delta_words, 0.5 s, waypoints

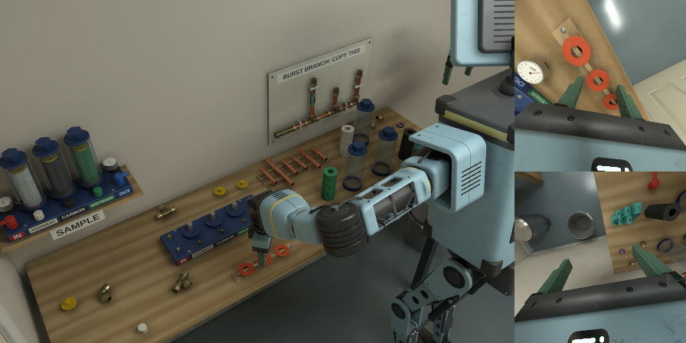R 715 918 1532, -1 100 0, -84 -1 -53, 110. L -2 1141 902, 0 100 -1, -23 -1 -97, 59. Base. Camera 1190, -1 67 75, 100 2 0

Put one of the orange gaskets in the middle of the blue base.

R right 0 L left 1 down 26 away 5 ccw 1 B500500500
